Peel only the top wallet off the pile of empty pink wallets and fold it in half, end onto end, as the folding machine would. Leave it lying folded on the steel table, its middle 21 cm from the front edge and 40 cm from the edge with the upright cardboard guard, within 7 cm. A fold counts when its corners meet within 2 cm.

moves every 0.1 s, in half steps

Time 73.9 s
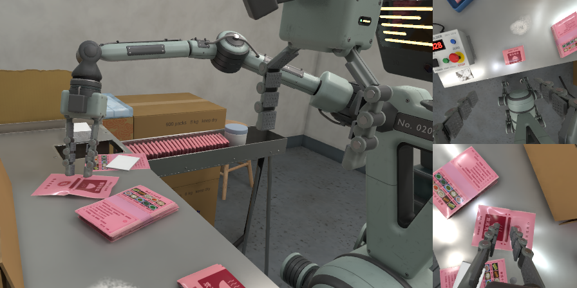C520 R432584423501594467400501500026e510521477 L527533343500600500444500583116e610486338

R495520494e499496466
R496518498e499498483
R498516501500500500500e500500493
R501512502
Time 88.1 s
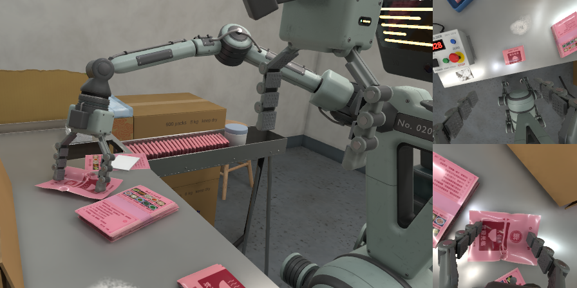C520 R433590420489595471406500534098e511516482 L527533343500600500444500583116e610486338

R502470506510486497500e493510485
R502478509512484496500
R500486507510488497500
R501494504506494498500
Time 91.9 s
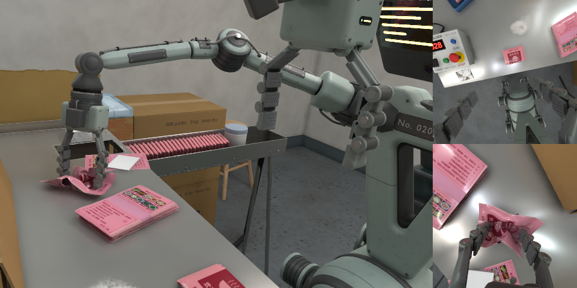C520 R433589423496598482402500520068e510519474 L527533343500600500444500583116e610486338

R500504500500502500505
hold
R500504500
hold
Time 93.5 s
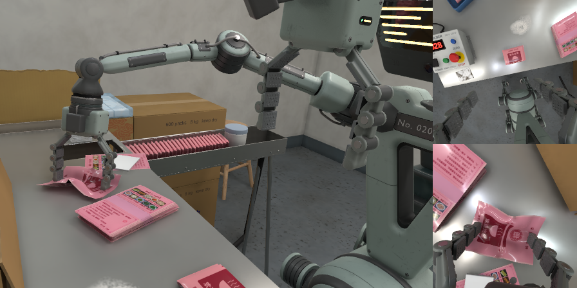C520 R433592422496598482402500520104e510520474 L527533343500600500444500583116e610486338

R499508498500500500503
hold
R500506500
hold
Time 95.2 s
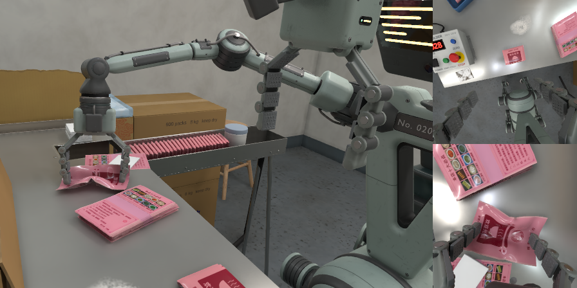C520 R441592426505598481404500473107e510520480 L527533343500600500444500583116e610486338

R514506499502478499500
R510504500500486500500
hold
R500504500500498497500
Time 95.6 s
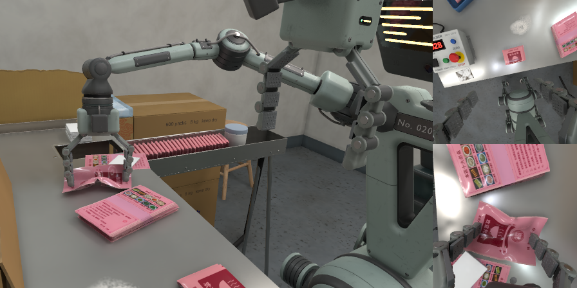C520 R442592426506598482407499463107e510519481 L527533343500600500444500583116e610486338

hold
hold
hold
hold
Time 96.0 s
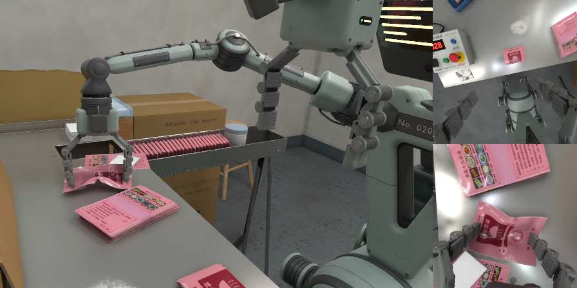C520 R442592426507598482407500462107e510520480 L527533343500600500444500583116e610486338

R510504507
R521504514500498500500
R531504521
R539504525502496499500
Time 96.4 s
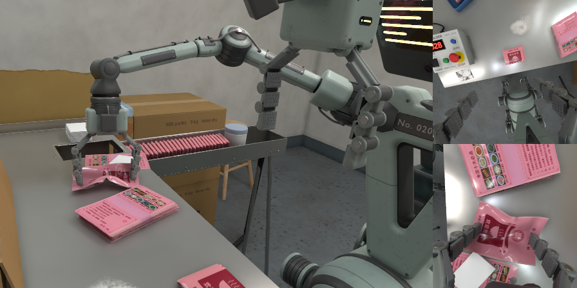C520 R447592429506598482408499461107e512517486 L527533343500600500444500583116e610486338

R545504526500494497500
R547504525500492497500
R547504522500492497500
R545504519500494497500
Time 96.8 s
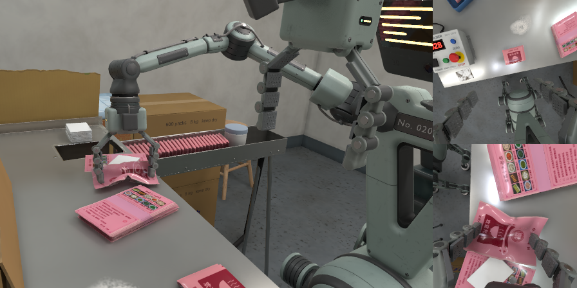C520 R457592434508598483410499456107e515514497 L527533343500600500444500583116e610486338

R532504516500496497500
R520504510
R509504505502498499500e504494502
hold
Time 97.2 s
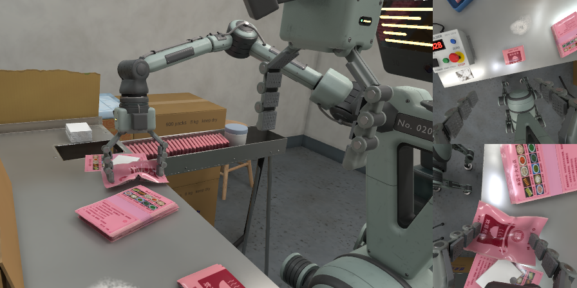C520 R461592436508598483411499454107e517513502 L527533343500600500444500583116e610486338

hold
hold
hold
R501498502e499496498 L500496500e500494500
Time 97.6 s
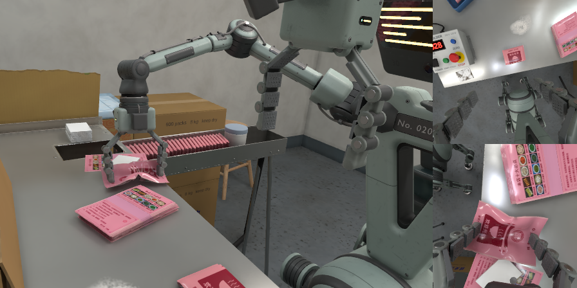C520 R461592436508598483411500454107e517513502 L527533343500600500444500583116e610486338

R501486502e499482498 L500482500e500480500
R500468500e499468498 L500466500e500466500
R500454500e500458500 L500456500e498458501
R500454500e500456500 L500456500e500458500
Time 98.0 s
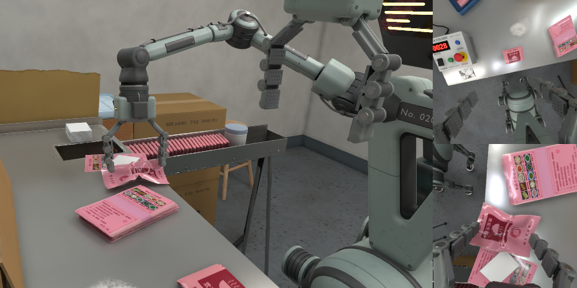C520 R461584436509598483411500454107e517507502 L527525343500600500444500583116e610480338

R500462500e500460500 L500462500e502460499
R500476500e499470498 L500476500e500470497
hold
hold
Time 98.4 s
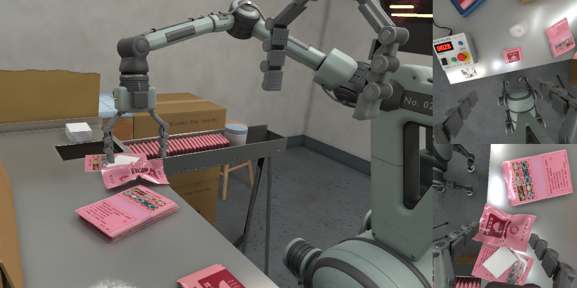C520 R461581436509598483411500454107e517500501 L527520343500600500444500583116e610474338

hold
L500498500
hold
R502496503499500506488
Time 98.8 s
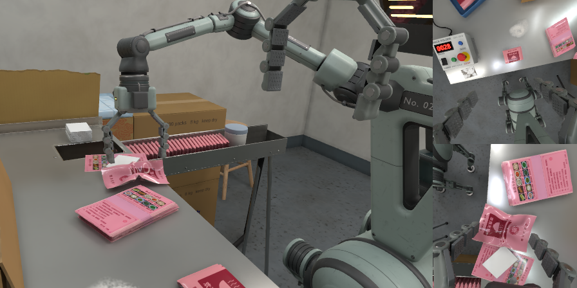C520 R461580436508598483411500454107e517501501 L527520343500600500444500583116e610474338

R512492509497502520500
R521488514496504531477
R525486516494504535500
R525488513495502536465
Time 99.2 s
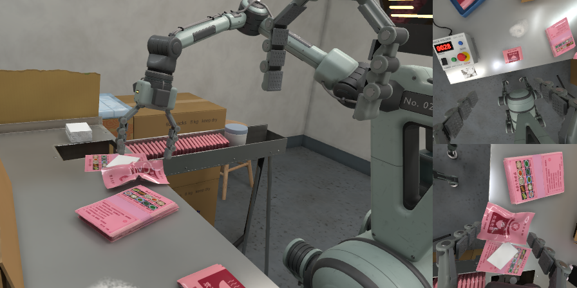C520 R466578439484597480413477457095e524498514 L527520343500600500444500583116e610474338

R525488513497502535500
R525486513496504534472
R525486516496504534500
R525492516494502532490
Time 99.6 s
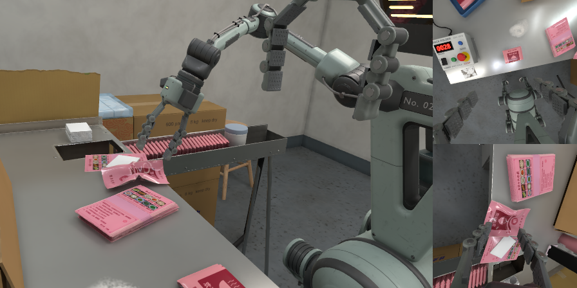C520 R471575442458588477421453460059e533500528 L527520343500600500444500583116e610474338

R525506513492500529500
R524516512490500523487
R520516510490500520500
R516514508492500516500e521566537
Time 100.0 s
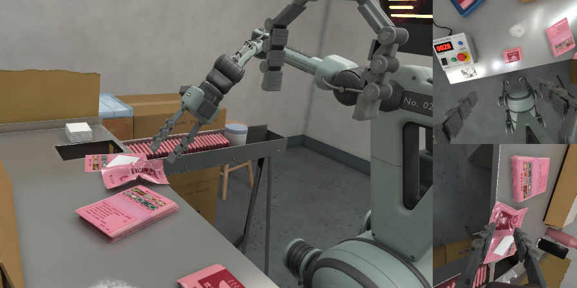C520 R476578444444577470431436465042e539517540 L527520343500600500444500583116e610474338

R516514505492502516492e521524524
R522514509490502520500e529478518
R525518513490500523488
R528522516488500524500
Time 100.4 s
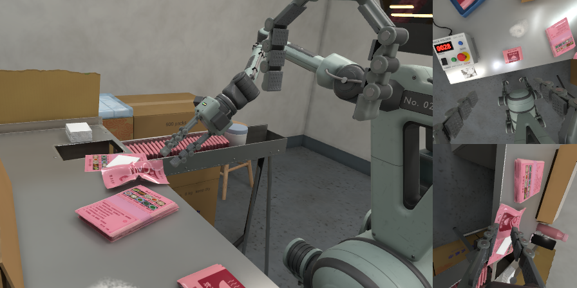C520 R481581446432564465443423471025e545515544 L527520343500600500444500583116e610474338

R527524512488500524494
R519524508489500521500
R510526507490500520497
R508528507490500520500
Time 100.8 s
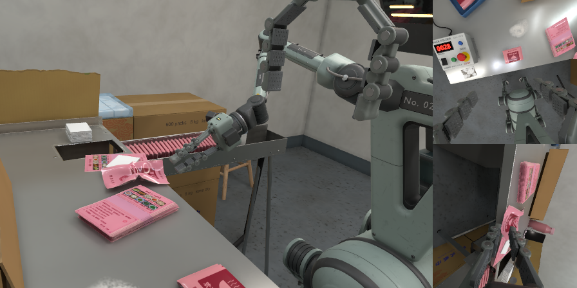C520 R485587448422549460456413478020e547516546 L527520343500600500444500583116e610474338

R506526505491500517500
R504514502496500511500
hold
R500500500500500500500
hold
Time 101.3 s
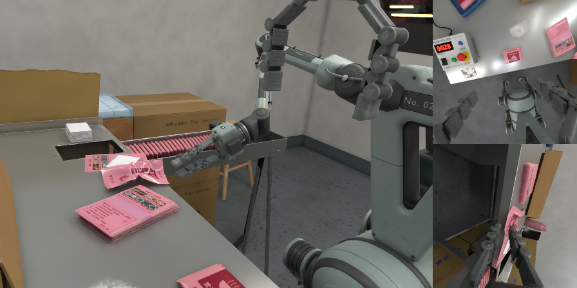C520 R486589448419542458462409481020e546520546 L527520343500600500444500583116e610474338

hold
R498500497500502500493
R485506487500512500500
R473512478500520500490
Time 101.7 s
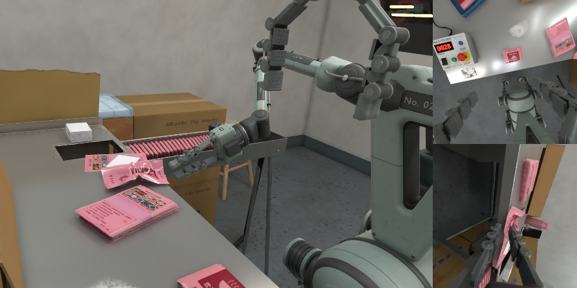C520 R484590446417542463461409483020e544525546 L527520343500600500444500583116e610474338

R473512481500516500500
R477504487
R485500494
R492500496500498500491
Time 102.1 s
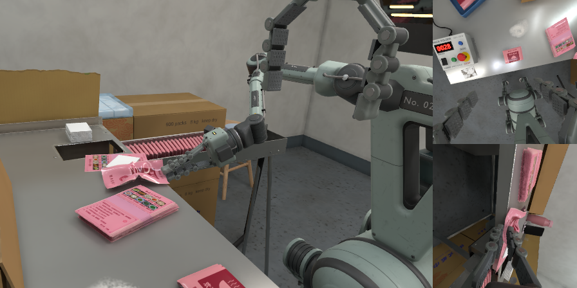C520 R479591444415542467460409485008e541537543 L527520343500600500444500583116e610474338

R496500498
R496498498
R497500500
hold
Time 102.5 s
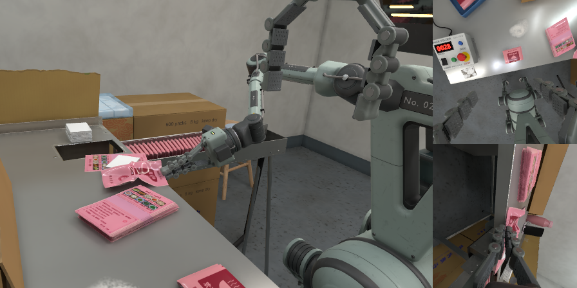C520 R479591444416542467461409485002e540537543 L527520343500600500444500583116e610474338

hold
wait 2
R500496500
R499480498
R493460498502500499500
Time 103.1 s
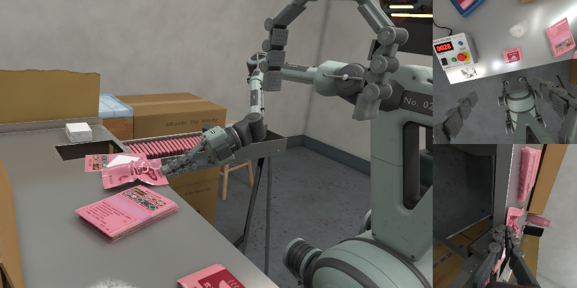C520 R479589444416542467461409485002e541536544 L527520343500600500444500583116e610474338

R485442497506502488500
R482438493509500478500
R490458493505498484500
R498486497501500494500
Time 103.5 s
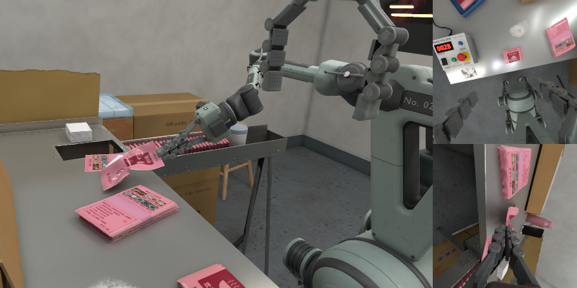C520 R476578442421553469451415481002e541533544 L527520343500600500444500583116e610474338

hold
hold
hold
hold
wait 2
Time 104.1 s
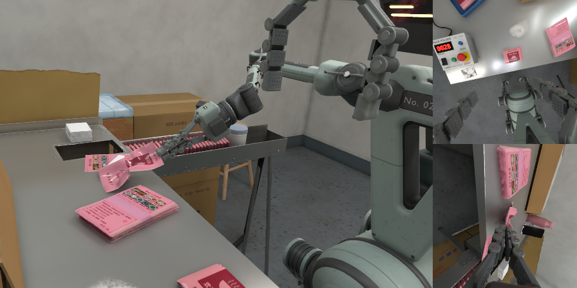C520 R476578442421553469451415481002e541533544 L527520343500600500444500583116e610474338

hold
R497496500502500499500
R490480497504500492500
R484464495507500482500
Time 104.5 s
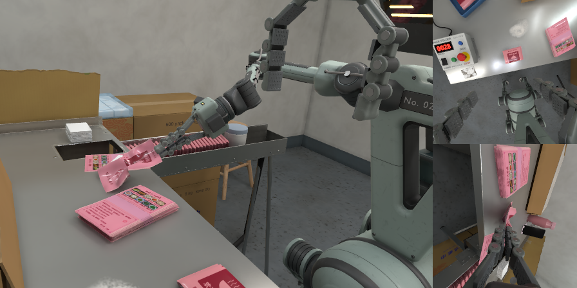C520 R474575442423557470447418480002e540534543 L527520343500600500444500583116e610474338

R481454492509500478500
R480454490509500478500
R477456490509500478500
R474458489509500475500
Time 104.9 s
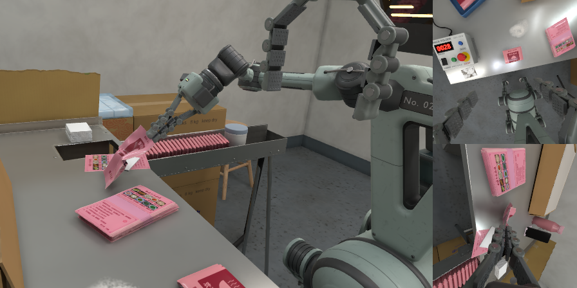C520 R469565440435571474433430474002e533544536 L527520343500600500444500583116e610474338

R473458488509500475500
R472456486510500477500
R473458488510502480500
R474460489508502481500
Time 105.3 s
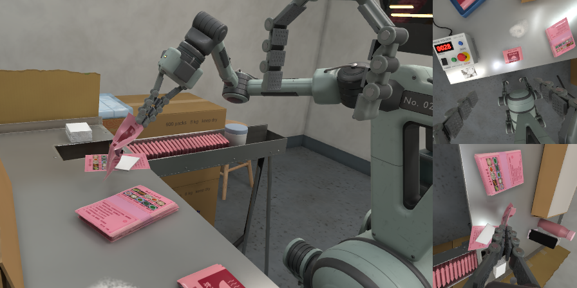C520 R464556437449584480422445470002e521550519 L527520343500600500444500583116e610474338

R475462491508500481500
R477462493507500482500e467472444
R482472493505500486500e479468466
R489482496504500492500e488476481
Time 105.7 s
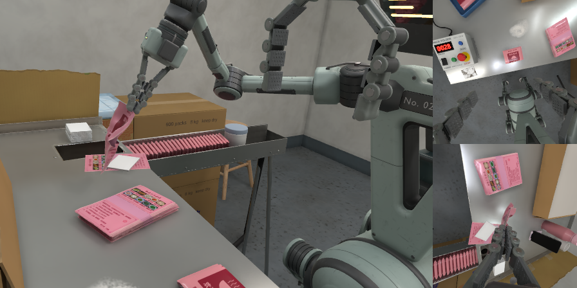C520 R459549436460590484416457468002e513545507 L527520343500600500444500583116e610474338

R494492499
hold
hold
hold
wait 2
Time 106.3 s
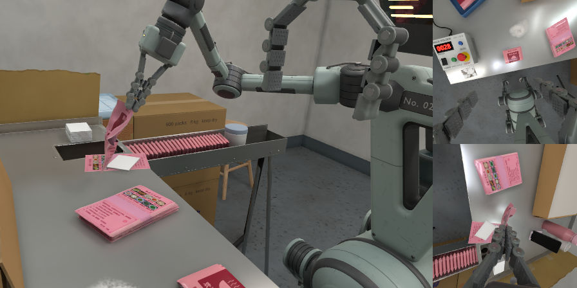C520 R459548436460590484416457467002e513544506 L527520343500600500444500583116e610474338

R483500491503502490500e489484476
R463500481508502481500e479468450
R456500476509502478500e478456441
R457500477508502481500e482456443
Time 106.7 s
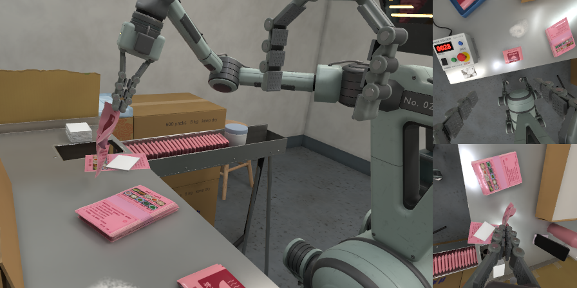C520 R451548432473596489410471467002e509538497 L527520343500600500444500583116e610474338

R457502480508502481500e485456438 Le498502501
R456506478507502480500e489454433
R457506477508502481500
R456508478507502482500
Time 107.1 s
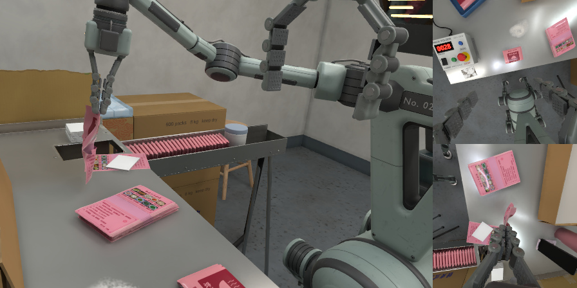C520 R442549427489599495406489467002e506528481 L527520343500600500444500583116e610474338

R456516478506502485500
R460522480505502491500
R472524486503500500500
R484520492499500508500
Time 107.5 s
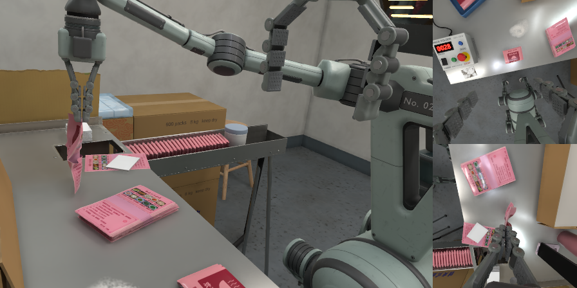C520 R434553424494600498406494467002e507521464 L527520343500600500444500583116e610474338

R493514498496500508500
R497506500
R500502500500500500500
hold
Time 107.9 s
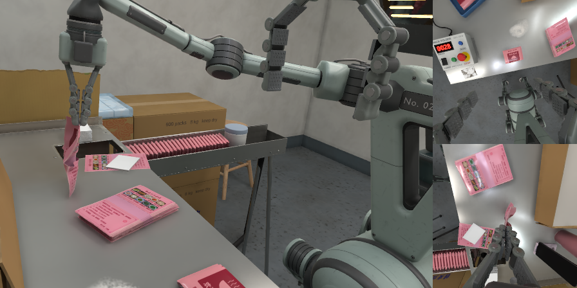C520 R434555424492600497406491467002e507524467 L527520343500600500444500583116e610474338

L500500500
hold
R499500498
R492504493499502506500
R487510487496504511500
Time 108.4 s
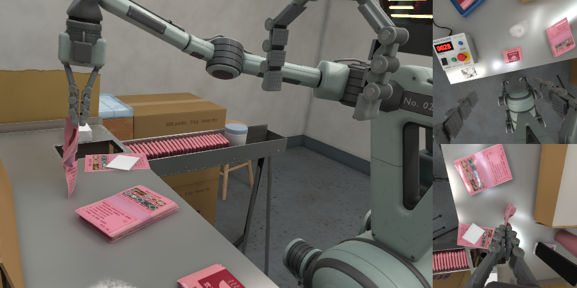C520 R433555423490599497406490468002e507524467 L527520343500600500444500583116e610474338

R489512489494504515500
R492510493495502516500
R495508494493502518500
R494508492492502516500
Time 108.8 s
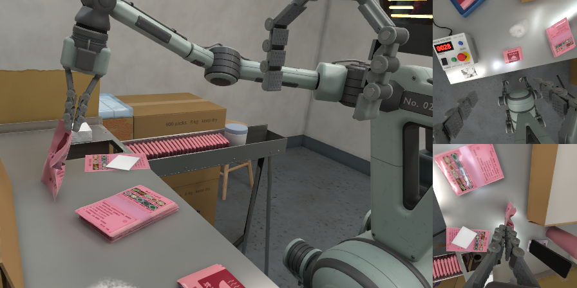C520 R431557421478597493407476471002e506530475 L527520343500600500444500583116e610474338

R496510495494502515500
R498512497495502516500
R499512496493502518500
R498512497493502518500
